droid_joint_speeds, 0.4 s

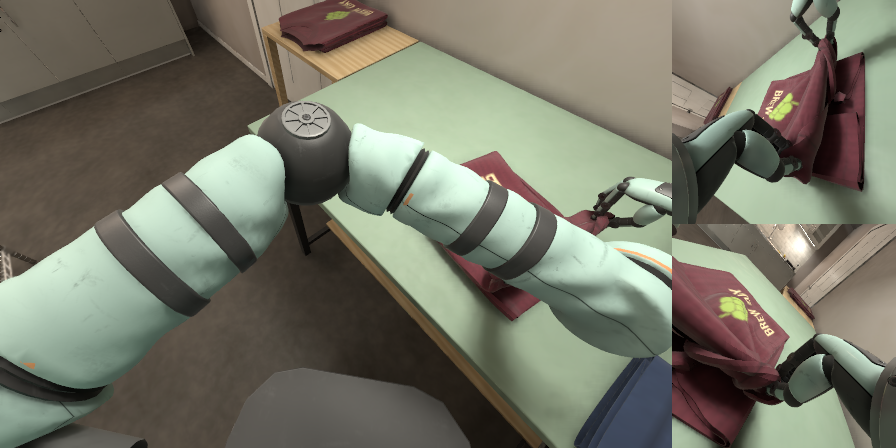R joints 42 102 -49 107 139 -26 -38, 505 -388 75, 17 13 -98, 79 57 21, 2, tips 13 23 104, 18 37 104, 4 38 105. L joints 110 -4 -82 86 94 -114 149, 379 -216 75, 1 1 -100, -100 4 -1, 0, tips 14 -24 104, 18 -37 104, 4 -36 104. Torso joints 176. Base. Camera 180 9 477, 52 11 -85, 15 -99 -4

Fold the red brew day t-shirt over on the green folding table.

[-0.30, 0.02, 0.11, 0.02, 0.32, 0.19, -0.49, 1.00, 0.000, 0.000, 0.000, 0.000, 0.000, 0.000, 0.000, 0.000, 0.000, -0.13, -0.05, -0.01, -0.02, -0.15, 0.15, -0.24, 1.00, 0.000, 0.000, 0.000, 0.000, 0.000, 0.000, 0.000, 0.000, 0.000, 0.000, 0.000, 0.000, 0.000]
